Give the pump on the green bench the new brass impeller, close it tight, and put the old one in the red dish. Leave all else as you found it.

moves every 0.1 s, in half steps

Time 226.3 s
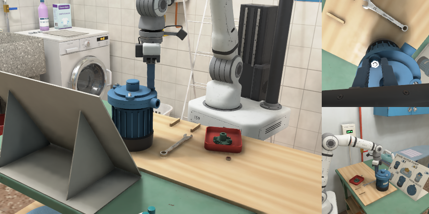C521 R493576498500600500516500401021e547491569

R502498501500374500500
R500500500500376500500
R500500500500376500500
R500500500500374500500
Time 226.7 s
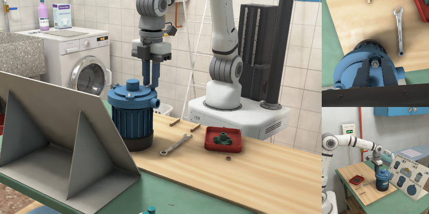C521 R493576498500600500586500448021e547491569

R500498500500374500500
R500500500500374500500
R500500500500376500500
R500500500500376500500
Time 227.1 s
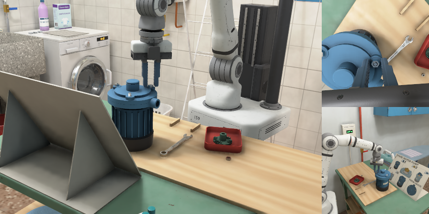C521 R493576498500600500595500532021e547491569

R500498500500376500500
R500500500500374500500
R500500500500374500500
R502500501500374500500
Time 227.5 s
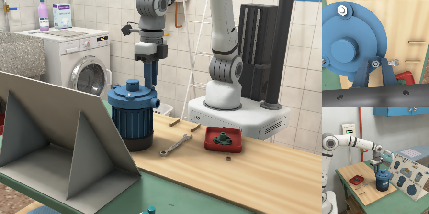C521 R493576498500600500536500593021e547491569

R500500500498376499500
R500500500498402499500
R499500502500448500500
hold
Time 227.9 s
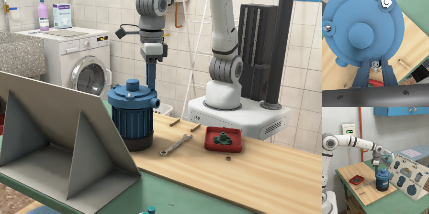C521 R493576498500600500482500598021e547491569

R500500500500498500500
hold
hold
R500498500500500500479
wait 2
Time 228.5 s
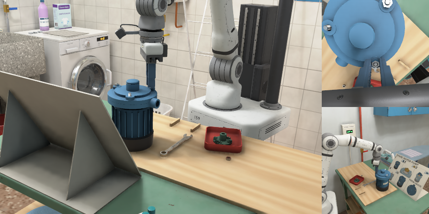C521 R493576498500600500480500598013e547491569

hold
R500500500500508500500
R500500500500550500500
R500500500500594500500
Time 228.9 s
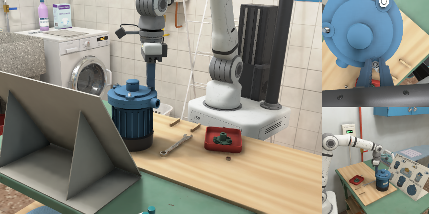C521 R493576498500600500493500600012e547491569

R500500500500620500500
R500500500500624500500
R500500500500624500500
R500500500500624500500
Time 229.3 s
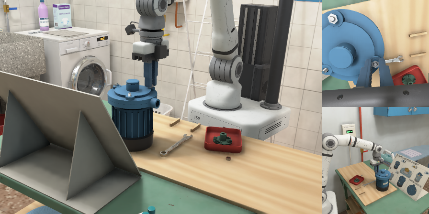C521 R493576498500600500570500572012e547491570

R500500500500626500500
R500500500500626500500
R500500500501624498500
R500500500501624498500
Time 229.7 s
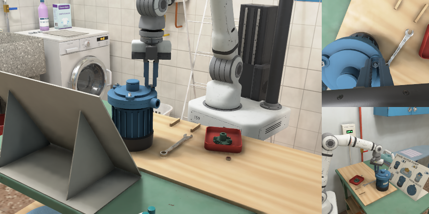C521 R493576498500600500600500493012e547491570

R500500500500626500500
R500500500500626500500
R500500500500626500500
R500500500500624500500
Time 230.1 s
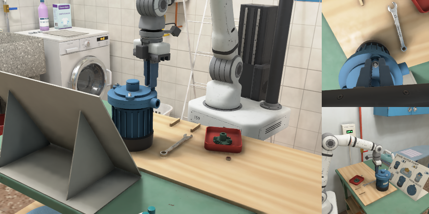C521 R493576498500600500558500419012e547491570

R500500500500624500500
R500500500500624500500
R500500500500626500500
R500500500500626500500
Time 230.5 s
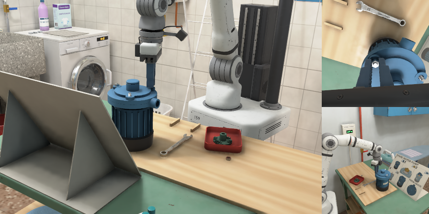C521 R493576498500600500476500403012e547491570

R500500500500626500500
R500500500500624500500
R500500500500624500500
R500500500500626500500
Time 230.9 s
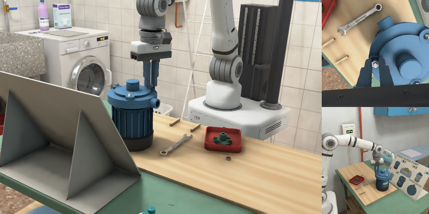C521 R493576498500600500410500456012e547491570

R500500500500626500500
R500500500500618500500
R500500500500576500500
R500500500500532500500
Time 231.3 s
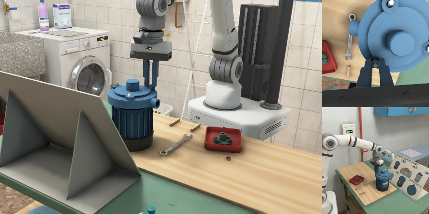C521 R493576498500600500405500530012e547491570

hold
hold
R500500500500500500510
R500500500500500500509
hold
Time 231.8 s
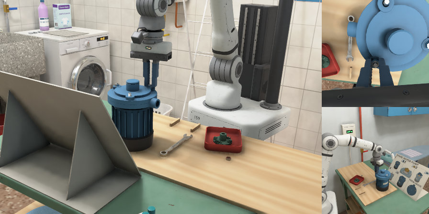C521 R493576498500600500406500533013e547491570

hold
R500500500500492500500
R502500501500450500500
R502500501500406500500
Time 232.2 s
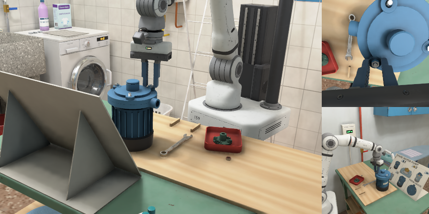C521 R493577498500600500402500521021e547491569

R500498500500380500500
R500498500500376500500
R500500500500376500500
R500500500500376500500
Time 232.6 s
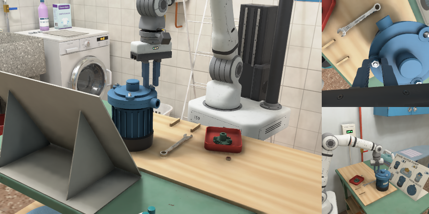C521 R493576498500600500420500441021e547491570

R500500500500374500500
R500500500500374500500
R500500500500374500500
R500498500500376500500
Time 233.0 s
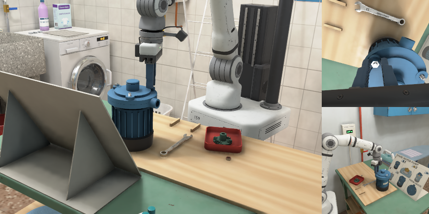C521 R493576498500600500494500400021e547491570

R500500500501376498500
R500500500501376498500
R500500500500374500500
R500500500500374500500
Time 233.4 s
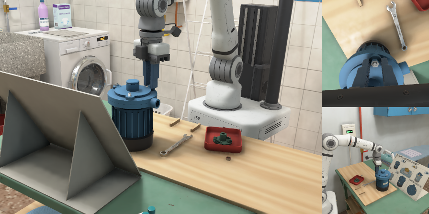C521 R493576498500600500572500431021e547491569

R502500501500374500500
R500500500500376500500
R500498500498376499500
R499498502500374500500
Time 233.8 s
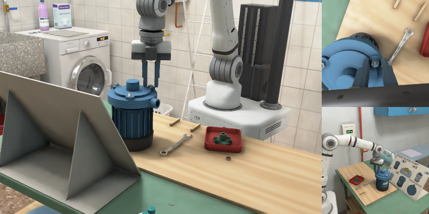C521 R493576498500600500599500511021e547491569

R500500500500374500500
R500500500500374500500
R500500500500376500500
R500500500500376500500
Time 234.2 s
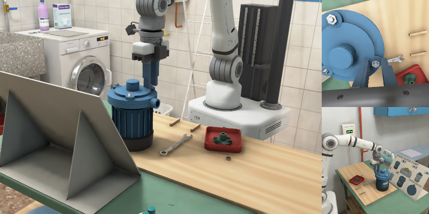C521 R493576498500600500555500583021e547491569

R502500501500374500500
R502500501498382499500
R500500500498424499500
R500500500500468500500
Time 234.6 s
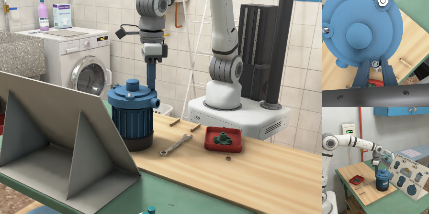C521 R494576498500600500483500599021e547491569

hold
hold
hold
R500498500500502500479
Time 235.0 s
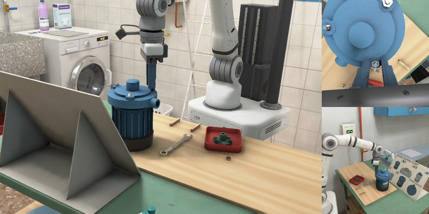C521 R494577498500600500480500598021e547491569

hold
hold
R500500500
R500500500500524500500
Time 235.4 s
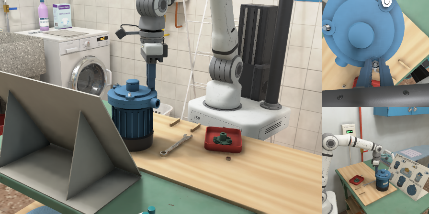C521 R493576498500600500481500598012e547491569

R500500500500570500500
R500500500500606500500
R500500500500620500500
R500500500500622500500
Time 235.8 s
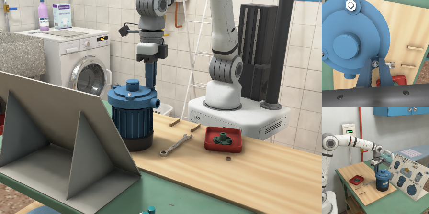C521 R493576498500600500542500591012e547491569

R500500500500622500500
R500500500502622501500
R500500500502622501500
R500500500500622500500
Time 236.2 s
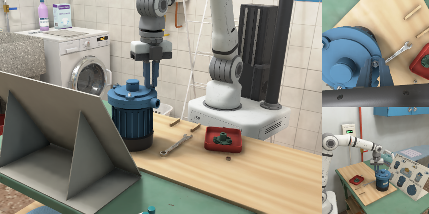C521 R493576498500600500596500529012e547491569

R500500500500622500500
R500500500500622500500
R500500500500622500500
R502500501500622500500
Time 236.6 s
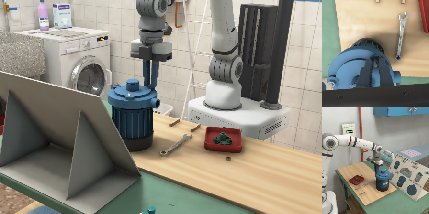C521 R493576498500600500590500456012e547491569

R502500501500622500500
R502500501500622500500
R502500501500622500500
R502500501500622500500
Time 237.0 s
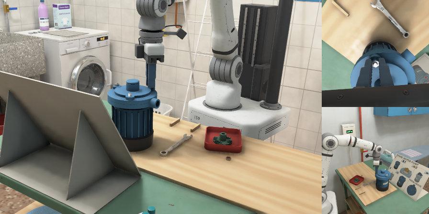C521 R493577498500600500516500401012e547491570

R500500500500622500500
R500500500500622500500
R500500500500624500500
R501500498500624500500
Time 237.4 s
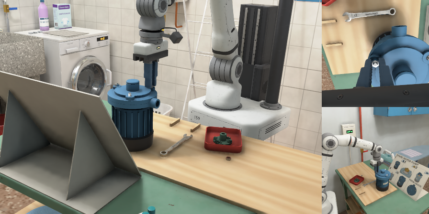C521 R493577498500600500436500423012e547491569

R501500498500622500500
R501500498500596500500
R500500500500552500500
R500500500
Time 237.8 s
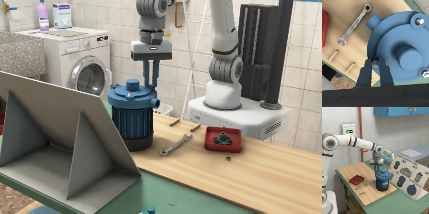C521 R493577498500600500403500476013e547491569

hold
hold
R500500500500502500513
hold
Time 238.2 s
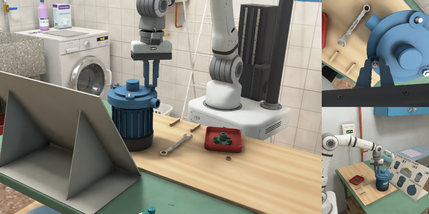C521 R493577498500600500403500478018e547491569

hold
hold
R500488500500498500500
R500468500500492500500
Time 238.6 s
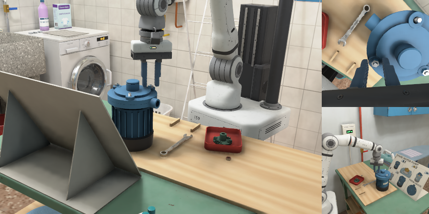C521 R493575498500600500403500477026e547491569

R506454499500468500500
R513456494498432499500
R522468488500402500500
R532480480500390500500
